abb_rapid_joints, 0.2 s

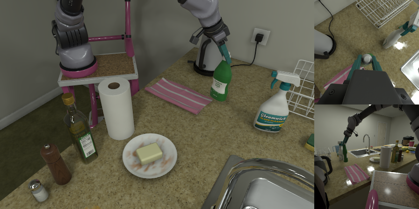R joints -23 39 54 95 -41 39 -16, 521 529 254, -1 50 -86, 100 0 -1, 30. Camera 1235 130 683, -74 13 -66, 17 99 0
MoveAbsJ [-22.7,39.0,53.9,95.5,-40.6,38.9,-16.5], vmax, fine, tool0;
g_MoveTo 30.2;

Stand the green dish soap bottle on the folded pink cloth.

MoveAbsJ [-19.1,31.8,55.1,106.3,-37.8,32.4,-10.4], vmax, fine, tool0;
g_MoveTo 19.9;
